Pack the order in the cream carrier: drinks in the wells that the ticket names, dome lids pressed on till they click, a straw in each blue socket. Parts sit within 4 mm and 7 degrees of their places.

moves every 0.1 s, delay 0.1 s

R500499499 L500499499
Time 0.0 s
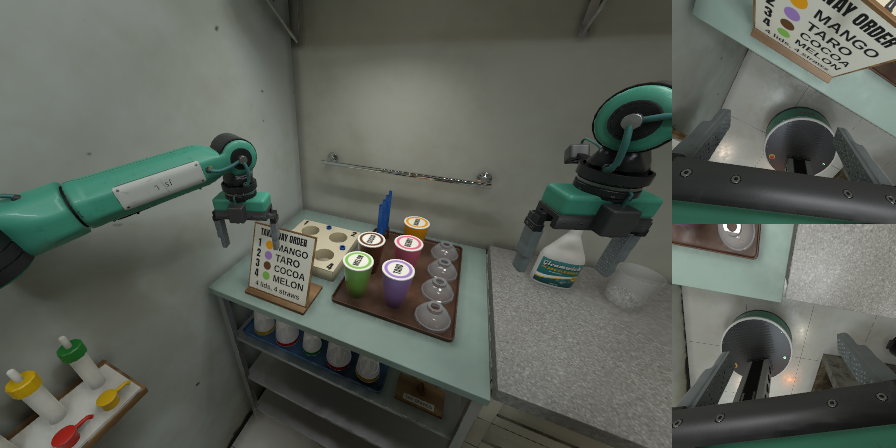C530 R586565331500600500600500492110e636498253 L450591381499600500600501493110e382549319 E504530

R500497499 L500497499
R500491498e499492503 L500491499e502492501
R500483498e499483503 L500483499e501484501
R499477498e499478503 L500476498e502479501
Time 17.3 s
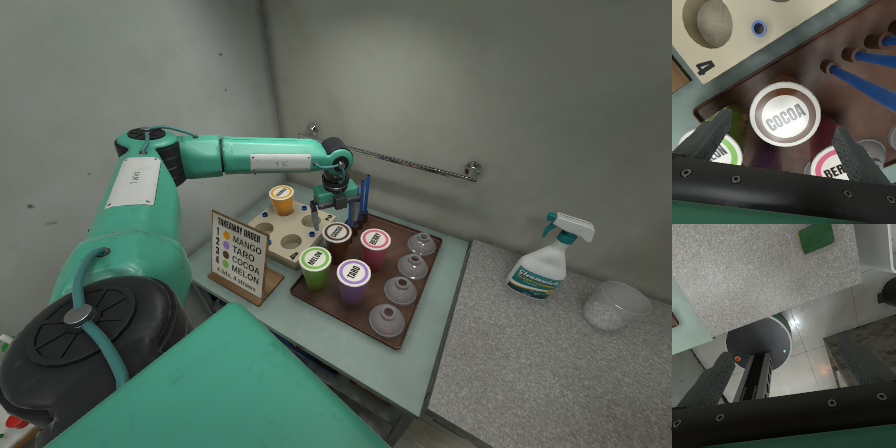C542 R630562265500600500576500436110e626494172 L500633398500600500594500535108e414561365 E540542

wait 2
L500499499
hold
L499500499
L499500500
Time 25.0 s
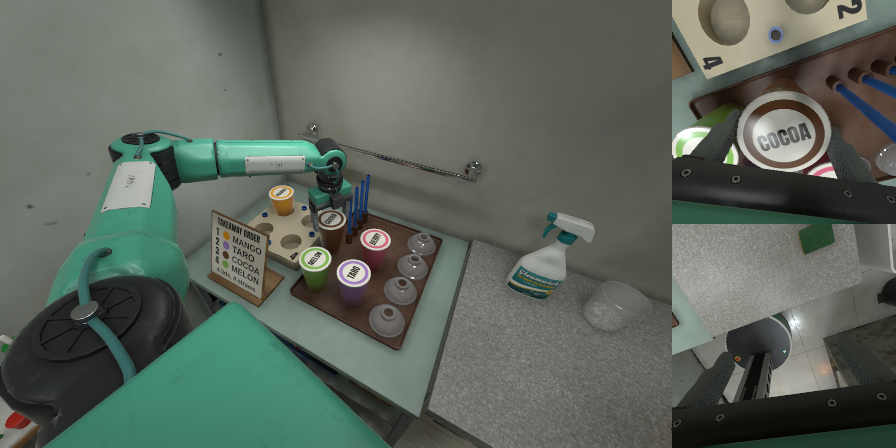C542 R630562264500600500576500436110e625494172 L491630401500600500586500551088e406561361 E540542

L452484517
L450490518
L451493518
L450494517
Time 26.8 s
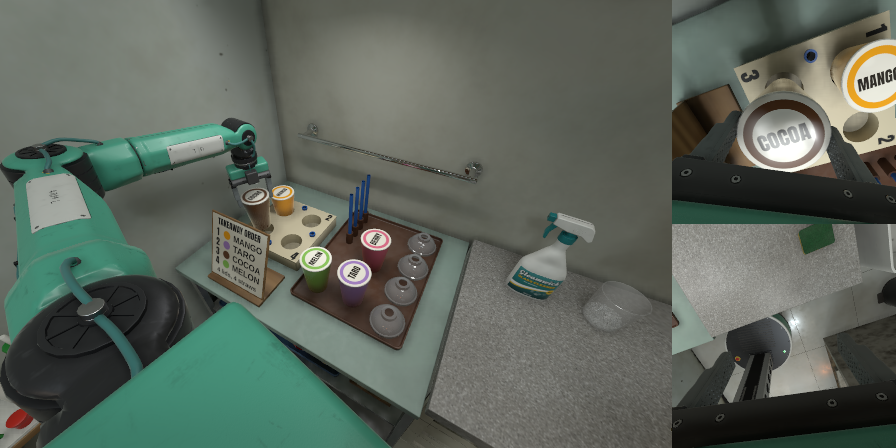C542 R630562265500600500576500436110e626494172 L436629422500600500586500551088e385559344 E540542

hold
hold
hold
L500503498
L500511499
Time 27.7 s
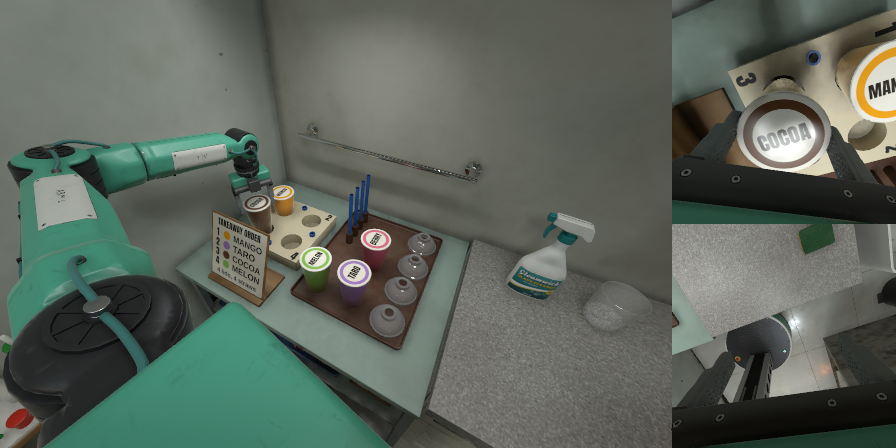C542 R630562265500600500576500436110e626494172 L436639422500600500586499551088e387561346 E540542

L500511498
L499508498500500500516
L500503498
hold
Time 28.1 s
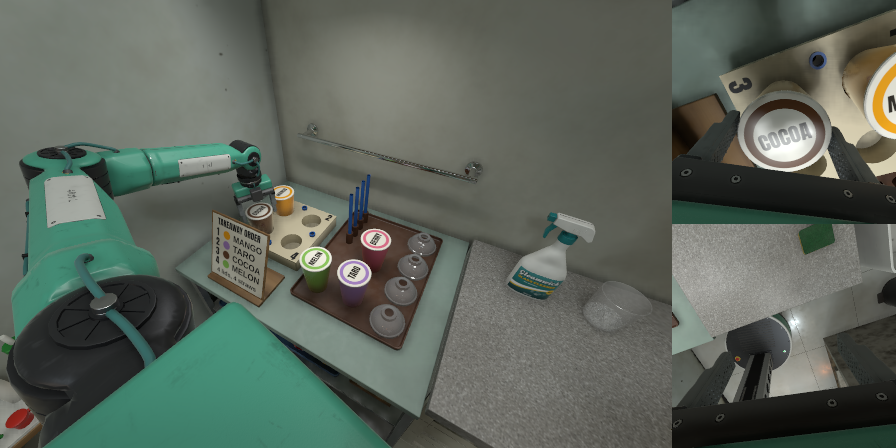C542 R630562265500600500576500436110e626494172 L436645422501600500586499551104e388562347 E540542

hold
L500499499
hold
hold
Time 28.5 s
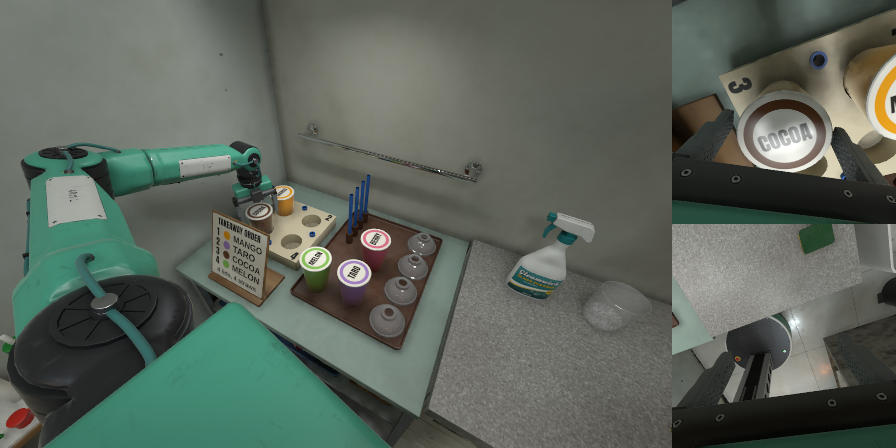C542 R630562265500600500576500436110e626494172 L436645422501600500586499551104e388562347 E540542

L500489498
L501481498
L504477496500499500500
L509477492500497500500
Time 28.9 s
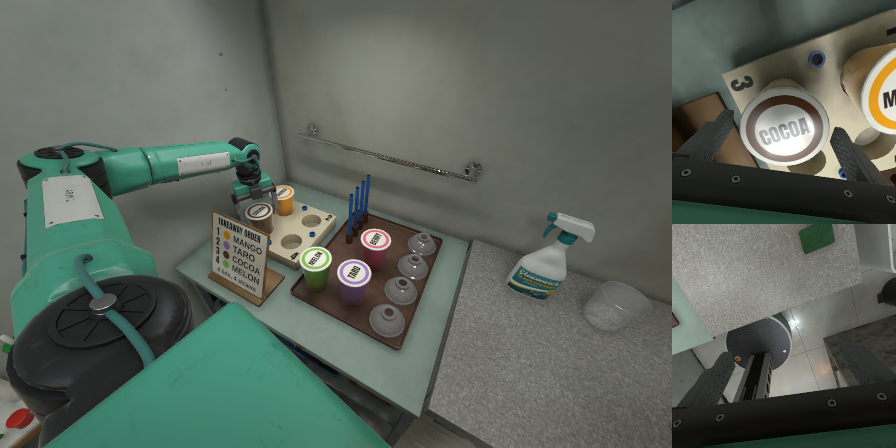C542 R630562265500600500576500436110e626494172 L436640422501600500586499551104e387561346 E540542

L520481485500492501500
L533486478500487500504
L542490473500485500500
Re500500501 L545493470500485500500e509498508
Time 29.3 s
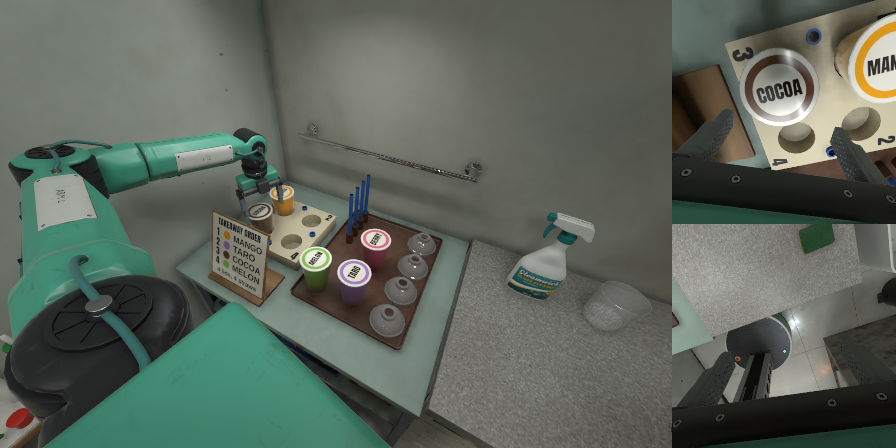C542 R630562265500600500576500436110e626494172 L447633415500600500577499563108e387560347 E540542

L545495468500486500500
L544495467500486500500
L541498463499487500500
L538498460499487499500
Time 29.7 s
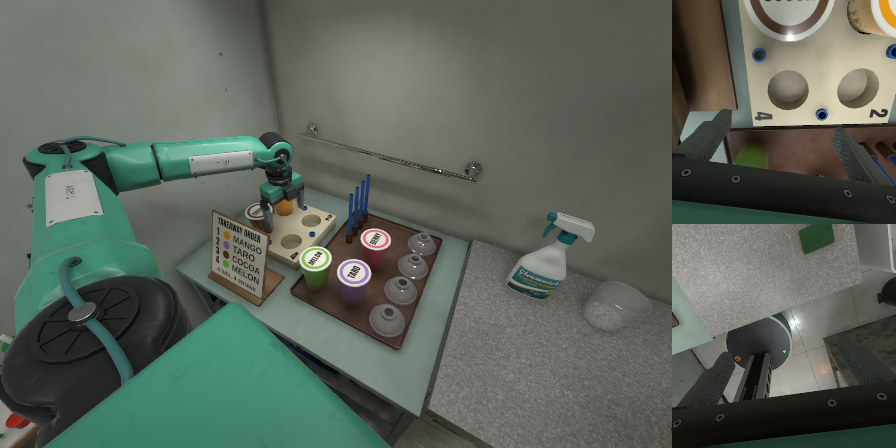C542 R630561265500600500576500436110e626494172 L467631402500600501562500578108e391560350 E540542

L533498456500486499500
L528498453500485500500
L522499455499485500500
L517501460499487500500
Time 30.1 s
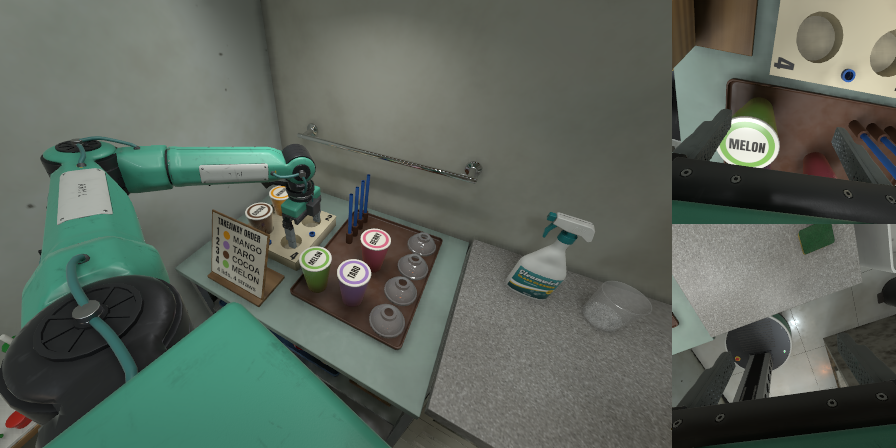C542 R630561265500600500576500436110e626494172 L481631382500600501544499590108e394561353 E540542

L511504471500491500500e506499505
L506505483500495500500
L503503492
hold
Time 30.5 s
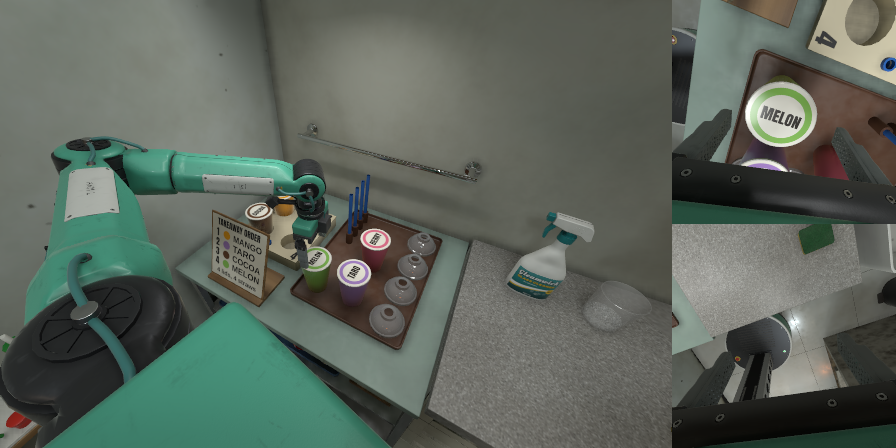C542 R630562265500600500576500436110e626494172 L485633372500600501533500594108e396561354 E540542

hold
hold
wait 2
L499500500
hold
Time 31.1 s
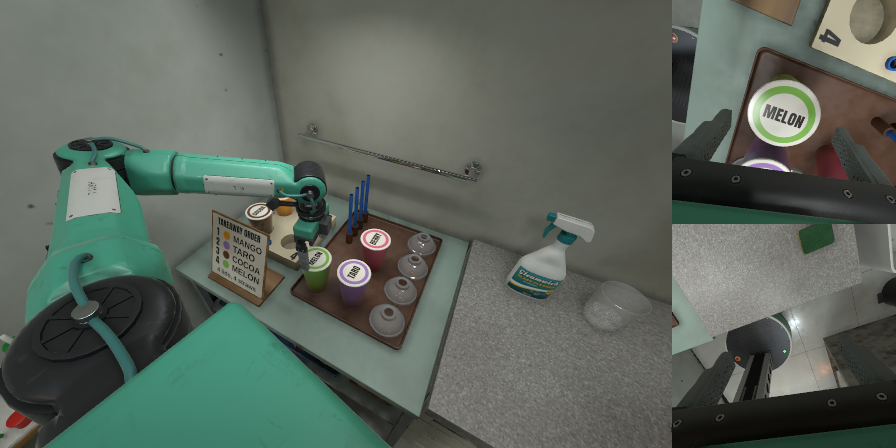C542 R630562265500600500576500436110e626494172 L485633372500600500533500594108e396561354 E540542

L499499499
hold
hold
L500506499
L500513499
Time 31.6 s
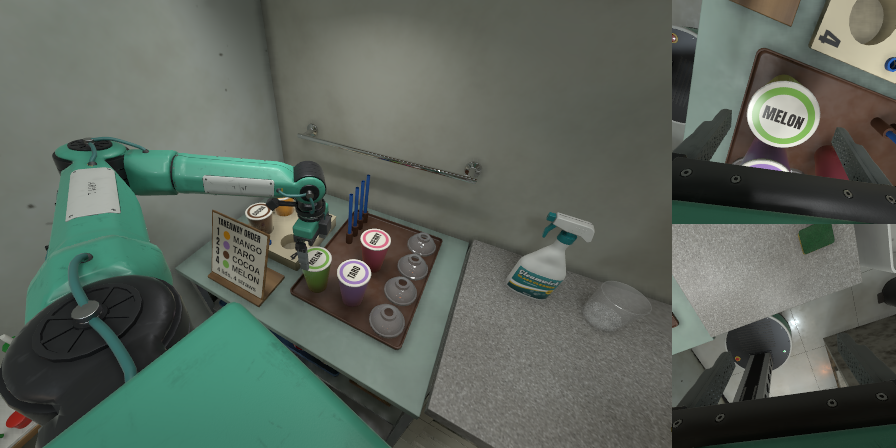C542 R630562265500600500576500436110e626494172 L485634372500600500533500594108e396561354 E540542

L500519498
L500520499
L500517499
L500512499
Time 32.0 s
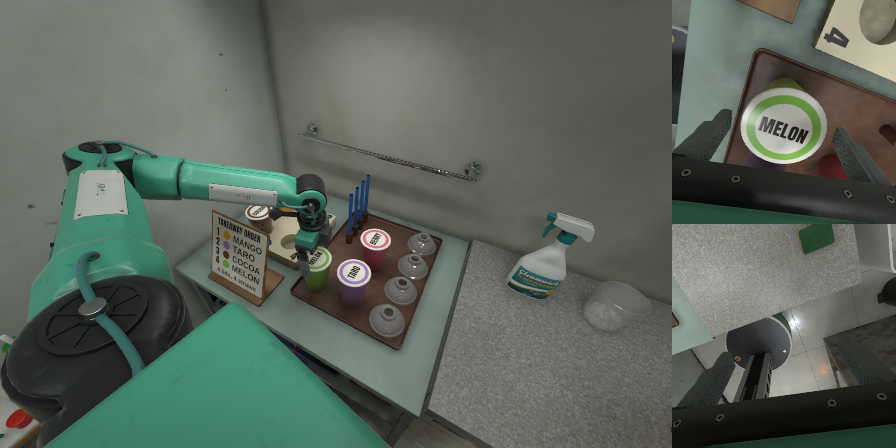C542 R630562265500600500576500436110e626494172 L485643372500600500533500594108e397563355 E540542

L500506498
hold
hold
L499499499500500500476
hold
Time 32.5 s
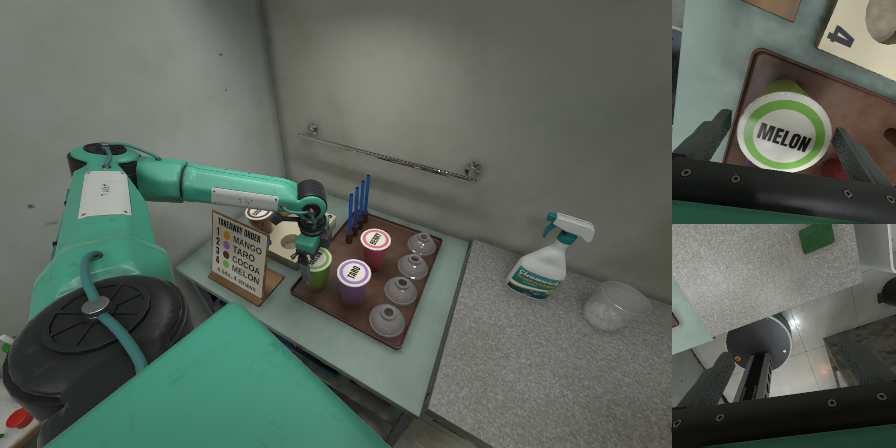C542 R630562265500600500576500436110e626494172 L485644372500600500533500594108e398564355 E540542

hold
L500499499
hold
L500499499500500499495
hold
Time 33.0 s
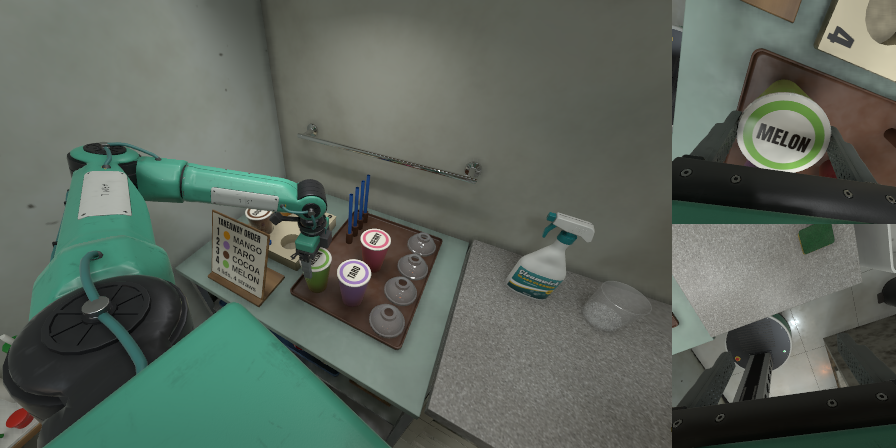C542 R630562265500600500576500436110e626494172 L485645372500600500533500594088e398564355 E540542

hold
L500491499
L499482500
L496474505
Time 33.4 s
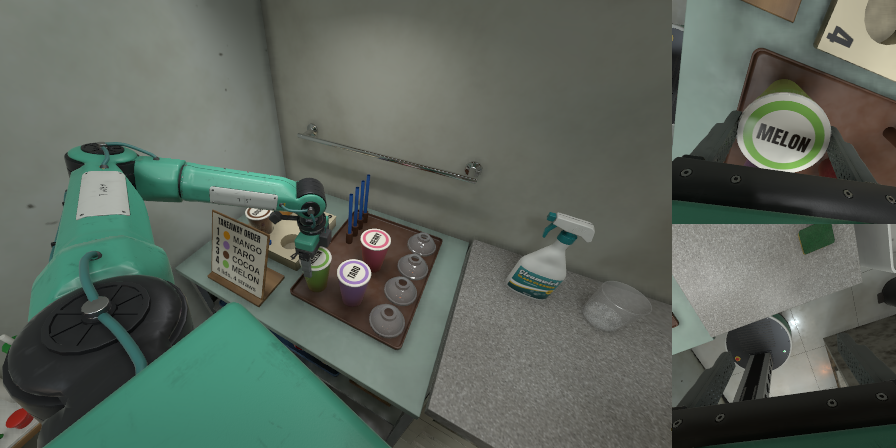C542 R630562265500600500576500436110e626494172 L485641372500600500533500594088e397563354 E540542

L491470512
L485469523
L479472532
L475478538
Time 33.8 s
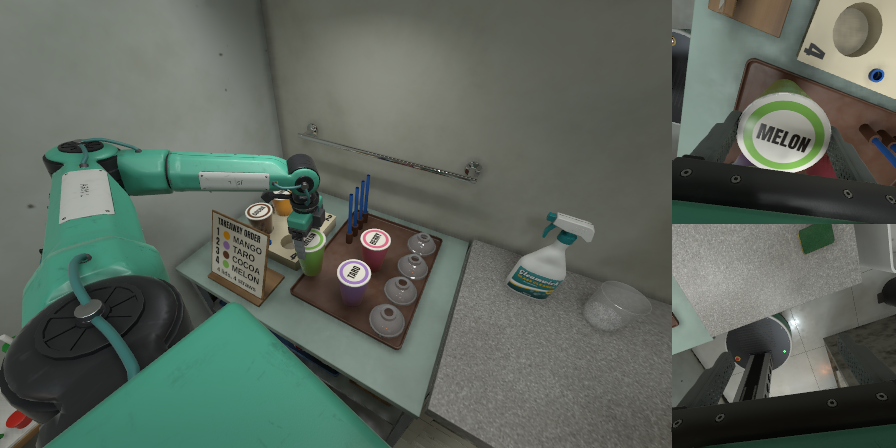C542 R630562265500600500576500436110e626494172 L479630382500600500533500594088e392560351 E540542

L473483540
L473487540
L473490539
L477496533
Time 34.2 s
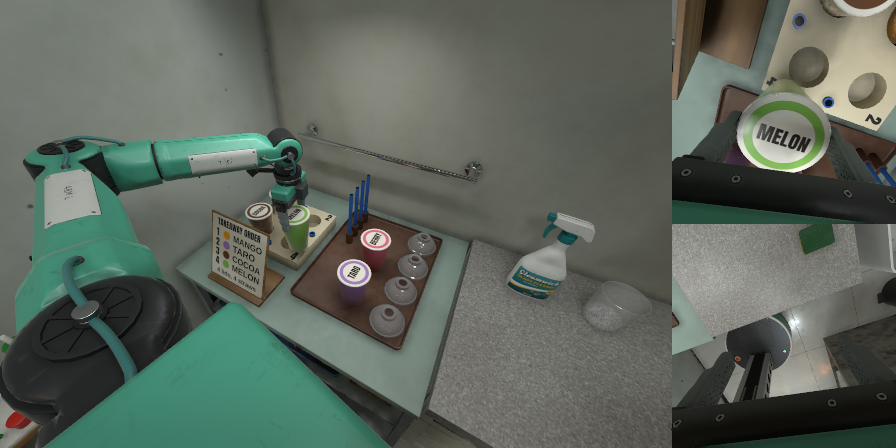C542 R630562265500600500576500436110e626494172 L467625400500600499533500594088e390560349 E540542

L482502525
L490506514
L497508504
L500504499
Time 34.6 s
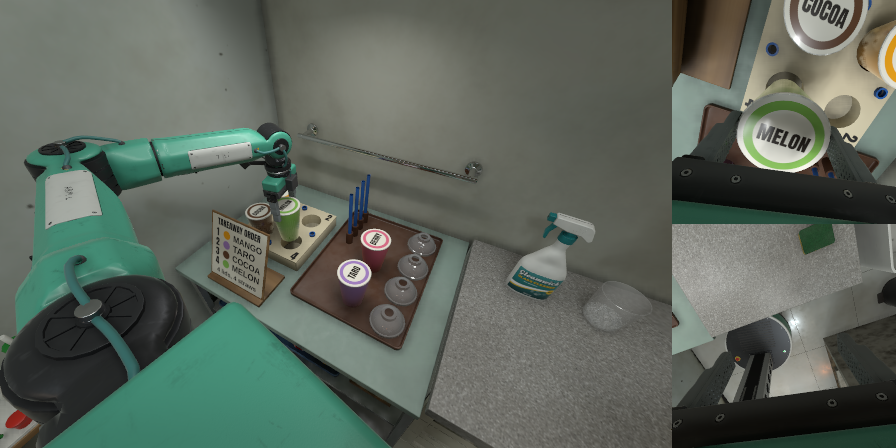C542 R630561265500600500576500436110e626494172 L462628408500600500533500594088e390560349 E540542

hold
hold
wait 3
L501497498
hold
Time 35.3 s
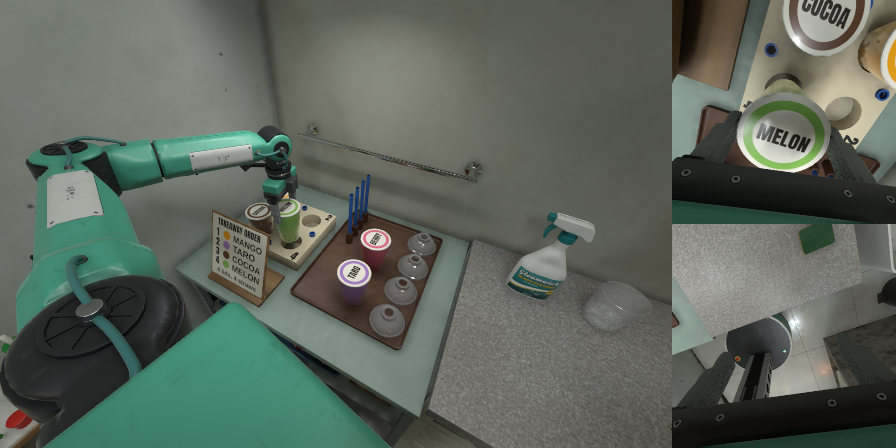C542 R630561265500600500576500436110e626494172 L462629408500600500533500594088e390560349 E540542

hold
L501497498
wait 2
L500503498
L500510498
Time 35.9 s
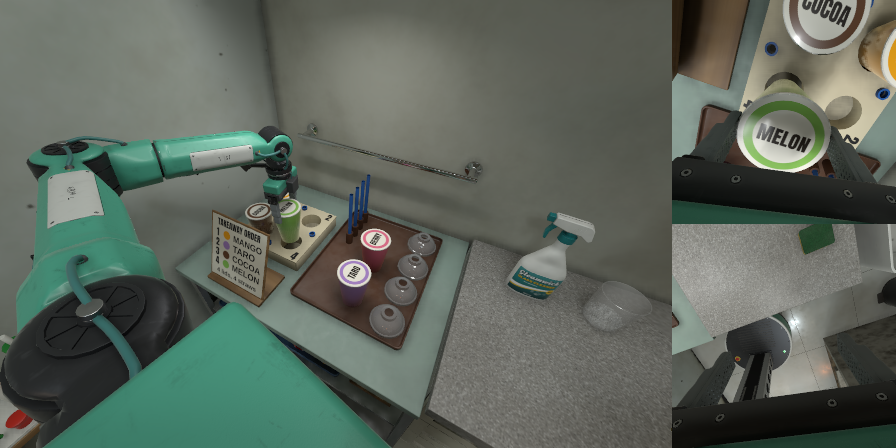C542 R630562265500600500576500436110e626494172 L462629407500600500533500594088e390560349 E540542

L500518499e504500505
L500523499e506500505
L500522499
L499518498
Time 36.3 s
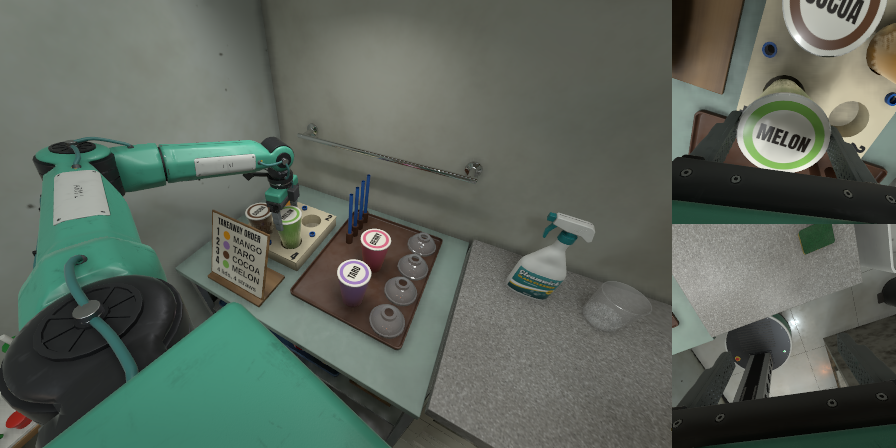C542 R630562265500600500576500436110e626494172 L462639407500600500533500594088e392561351 E540542

L500511498
L500508498501500500516
L500503498
hold
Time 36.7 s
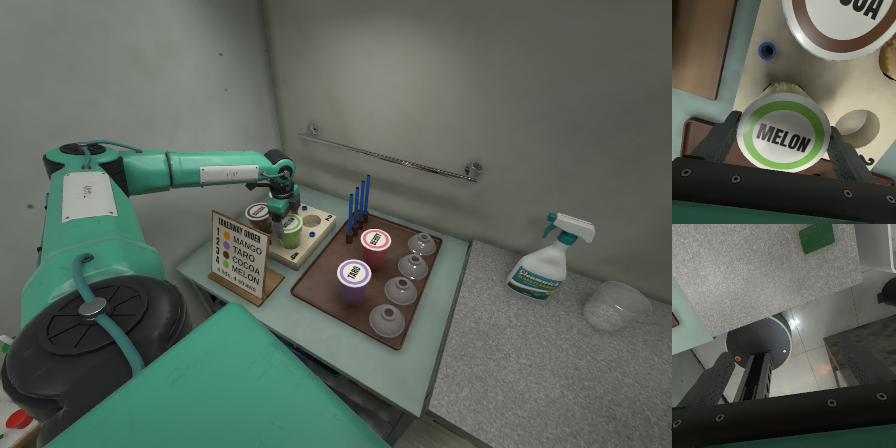C542 R630562265500600500576500436110e626494172 L462645408500600500533500594098e393562351 E540542

hold
hold
hold
hold
L500490499
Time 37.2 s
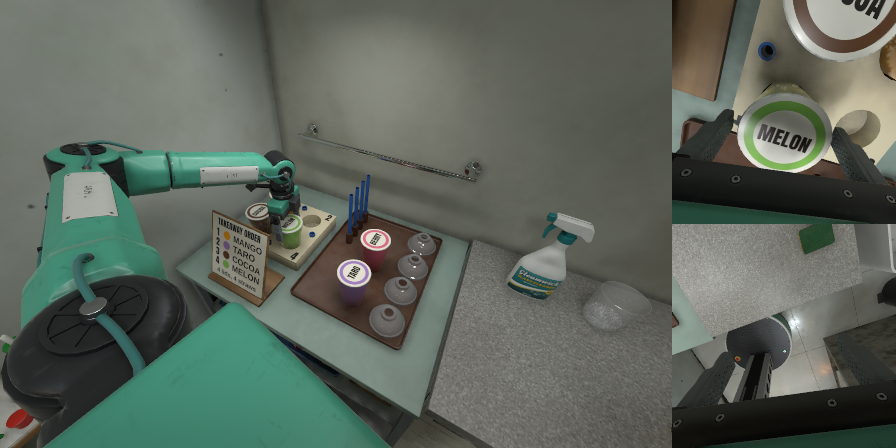C542 R630562265500600500576500436110e626494172 L462645408500600500533499594104e393562351 E540542

L500482498
L503478496
L506477493500499500503
L515481484500496500500
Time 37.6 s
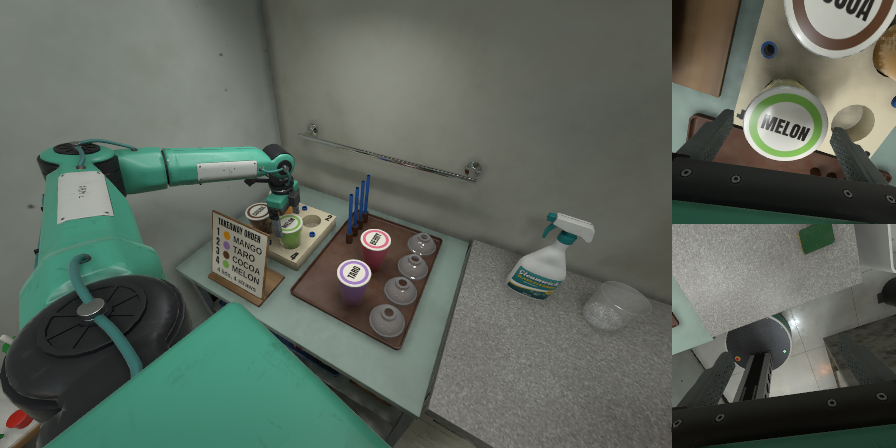C542 R630562265500600500576500436110e626494172 L463638407500600501533499594104e391561350 E540542

L525486475500493500500
L533490468500492501500
L537493463499493500503
L538495462499493500500
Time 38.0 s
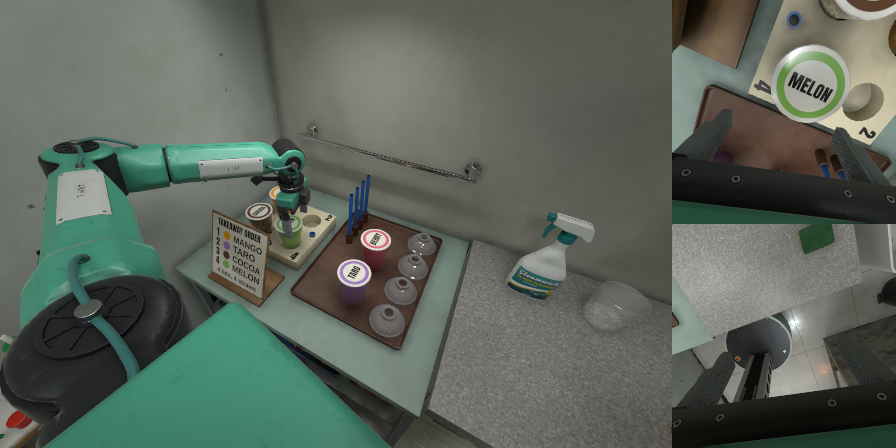C542 R630562265500600500576500436110e626494172 L475633396500600501523500597110e395561353 E540542

L537496462500493500500e518498514
L537497461500494500500
L537496462500494500500
L537498462500493500500
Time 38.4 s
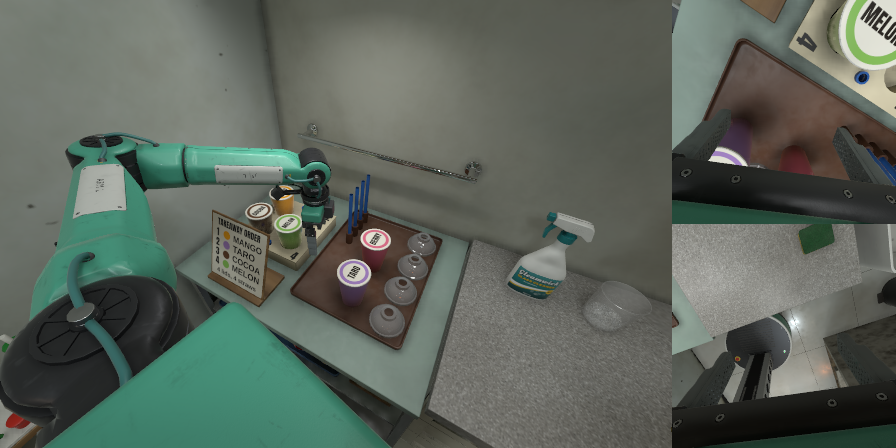C542 R630562265500600500576500436110e626494172 L491631379500600501513500599110e403561359 E540542

L537499463500493500500
L534500466499493500500
L528502471499493500500
L519504479500495499500
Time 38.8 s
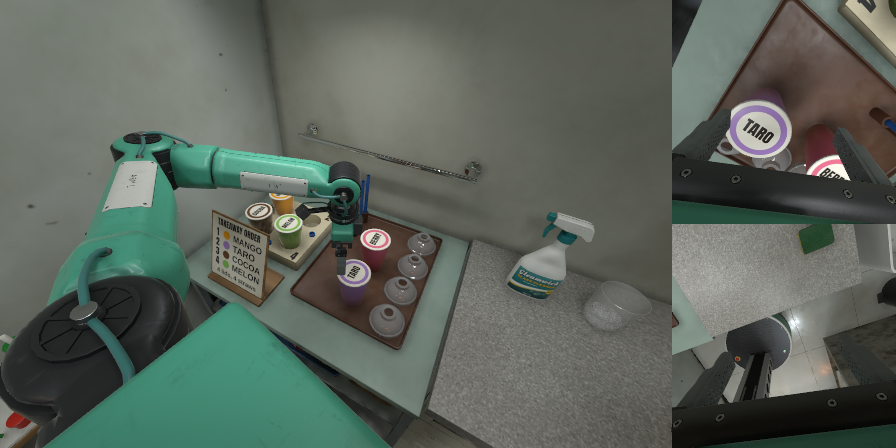C542 R630562265500600500576500436110e625494172 L507631365499600500502500600110e416563366 E540542

L511505488
L504503494
hold
hold
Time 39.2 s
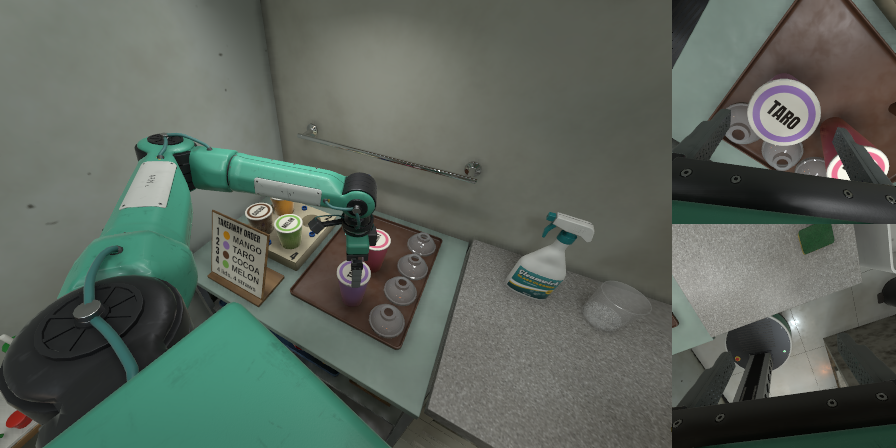C542 R630562265500600500576500436110e625494172 L511633360500600500499500600110e419564367 E540542

hold
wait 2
L499500500
hold
L499499500
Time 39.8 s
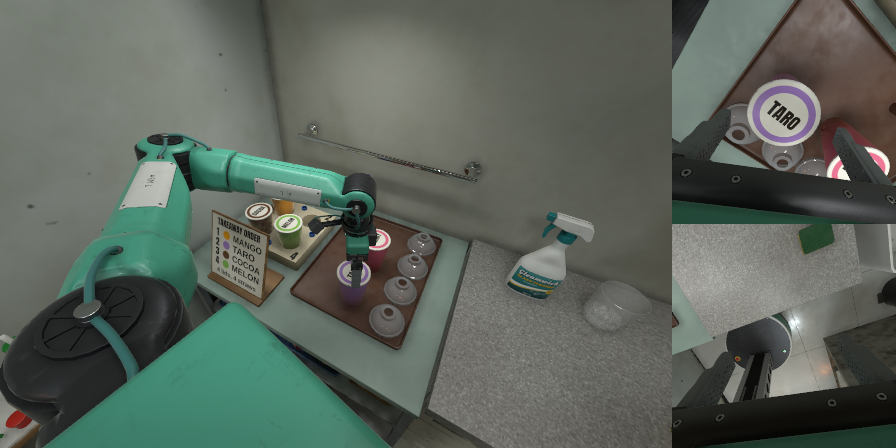C542 R630562265500600500576500436110e626494172 L511633360500600500499500600110e419564367 E540542

hold
hold
L499506499e503499501
L499513499
L500518499500499500500
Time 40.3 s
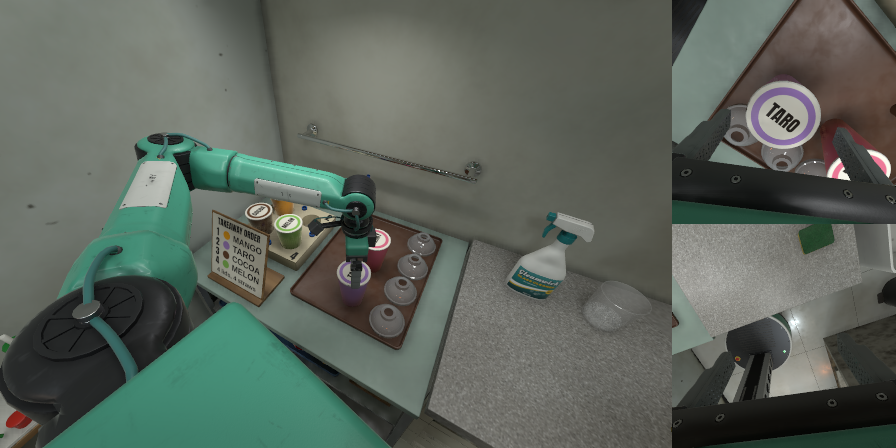C542 R630562265500600500576500436110e626494172 L511636360500600500499500600110e420565367 E540542

L500521499
L499518499500500500500
L499512499
L499506499
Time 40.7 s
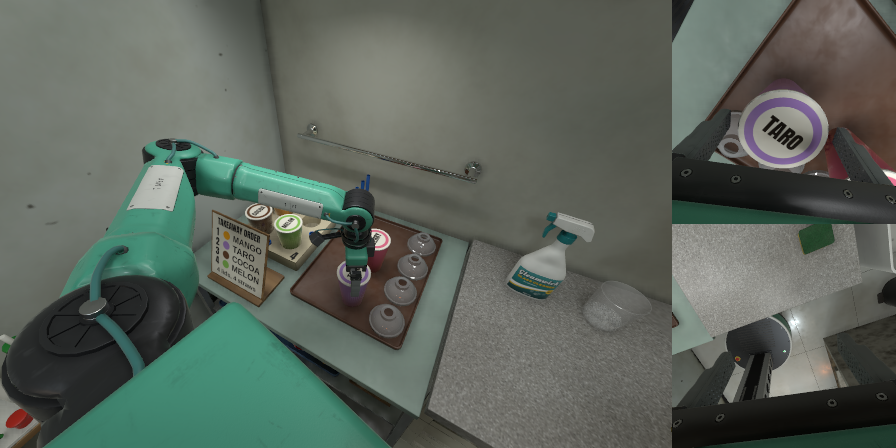C542 R630562265500600500576500436110e626494172 L511644360500600500499500600110e421568367 E540542

hold
hold
L500499499500500500474
hold
